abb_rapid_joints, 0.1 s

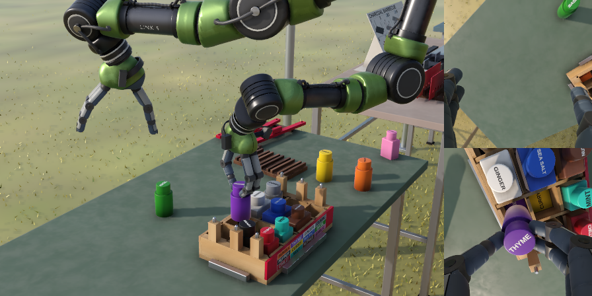R joints -36 10 88 -37 -88 -104, 492 -2 925, -2 2 -100, -75 66 3, 26, tips 0 -22 145, 12 21 146, -12 22 146. L joints -8 60 30 20 -115 32, 736 89 1092, 17 -3 -99, -92 -36 -15, 126, tips 0 75 145, 12 -74 147, -12 -74 147. Torso joints 769. Base. Camera 310 1200 1529, 17 -91 -39, -98 -18 -1
T_ROB_R: MoveAbsJ [-35.9,9.6,87.5,-37.3,-87.5,-104.3], vmax, fine, tool0;
T_ROB_R: g_MoveTo 26.5;
T_ROB_R: Set_thumb [0.0,-22.3,144.5];
T_ROB_R: Set_index [11.5,21.1,146.1];
T_ROB_R: Set_middle [-11.5,21.5,146.5];
T_ROB_L: MoveAbsJ [-8.5,60.3,30.4,20.3,-115.5,32.3], vmax, fine, tool0;
T_ROB_L: g_MoveTo 126.1;
T_ROB_L: Set_thumb [0.0,75.2,145.4];
T_ROB_L: Set_index [11.5,-74.1,146.5];
T_ROB_L: Set_middle [-11.5,-74.1,146.5];
Set_torso [768.6];
Set_base [0.0,0.0,0.0];

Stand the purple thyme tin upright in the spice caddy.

T_ROB_R: MoveAbsJ [-35.7,9.2,85.9,-37.0,-85.4,-102.9], vmax, fine, tool0;
T_ROB_R: g_MoveTo 11.5;
T_ROB_R: Set_thumb [0.0,-2.6,136.8];
T_ROB_R: Set_index [11.5,6.1,141.1];
T_ROB_R: Set_middle [-11.5,3.5,140.5];
